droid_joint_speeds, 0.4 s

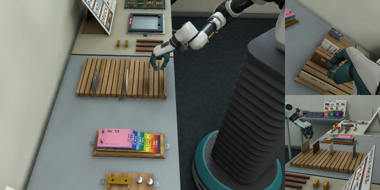R joints -19 41 121 5 -70 66, 373 -410 938, 12 4 -99, 77 -63 7, 10, tips 15 35 125, 24 60 126, 6 59 126, -10 40 66, -21 39 59. Torso joints 439. Base. Camera 1053 353 1853, -41 -54 -74, -80 61 0

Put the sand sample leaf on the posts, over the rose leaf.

[0.02, 0.00, -0.04, 0.03, 0.02, -0.02, 0.90, 0.000, 0.000, 0.000, 0.000, 0.000, 0.000, 0.000, 0.000, 0.000, 0.000, 0.000, 0.000, 0.000, 0.000, 0.000, 0.000, -0.071, 0.060, -0.006]
